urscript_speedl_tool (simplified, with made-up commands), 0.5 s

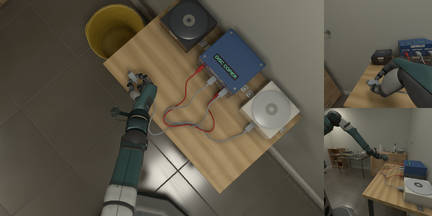R -81 1288 215, -46 64 62, 80 0 60, 4, tips 16 34 124, 16 62 125, 7 44 65. Base. Camera 1373, 1 100 10, 100 -1 0

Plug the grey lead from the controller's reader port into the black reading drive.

speedl(in_tool([-0.046, 0.021, -0.156, -0.13, 0.00, 0.11]), a=5)
rq_move(255)
set_thumb([0.002, 0.021, -0.009])
set_index([0.004, -0.019, -0.010])
set_middle([0.000, 0.002, -0.002])
set_base([0.000, 0.000, 0.000])
